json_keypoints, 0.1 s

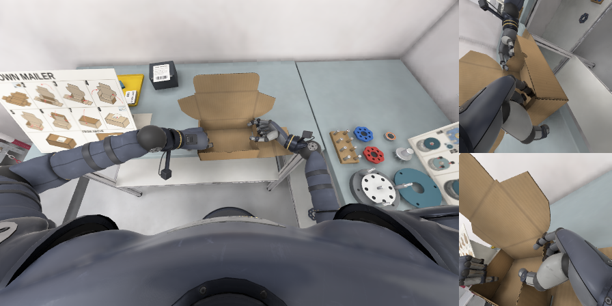R 454 -107 912, -4 98 -21, 100 5 7, 28, tips 27 22 124, 20 86 126, 6 44 73, -10 40 65, -21 39 59. L 415 98 896, 42 3 -91, -7 100 0, 36, tips 15 -11 124, 15 -79 125, 7 -44 59, -10 -41 61, -22 -39 55. Base. Head -2 64. Camera 106 -2 1449, 44 -2 -90, -4 -100 0
{"right": {"points": [458.7, -223.7, 937.8, 430.4, -107.9, 910.4, 478.0, -105.3, 913.7], "thumb": [27.2, 21.8, 123.7], "index": [19.5, 85.6, 125.6], "middle": [6.3, 43.8, 73.3], "ring": [-9.9, 40.5, 64.9], "little": [-21.1, 39.1, 58.6]}, "left": {"points": [364.3, 94.4, 1004.4, 413.0, 125.9, 895.7, 416.9, 70.2, 895.7], "thumb": [15.2, -10.5, 123.8], "index": [15.0, -79.2, 125.1], "middle": [6.6, -43.5, 59.5], "ring": [-10.4, -40.9, 60.9], "little": [-21.6, -39.3, 55.0]}, "base": [0.0, 0.0, 0.000], "head": [-0.042, 1.118]}

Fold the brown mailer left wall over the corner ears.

{"right": {"points": [458.3, -224.9, 923.8, 423.4, -109.5, 896.7, 482.0, -106.2, 899.2], "thumb": [14.8, 9.6, 124.4], "index": [15.1, 84.3, 125.3], "middle": [6.3, 43.6, 72.3], "ring": [-9.9, 40.5, 65.0], "little": [-20.8, 39.1, 58.6]}, "left": {"points": [367.1, 97.8, 984.9, 414.1, 130.1, 875.7, 418.0, 74.7, 875.2], "thumb": [15.5, -12.0, 123.9], "index": [14.9, -79.8, 125.0], "middle": [6.5, -45.3, 80.2], "ring": [-10.4, -39.9, 65.9], "little": [-20.7, -38.7, 58.4]}}
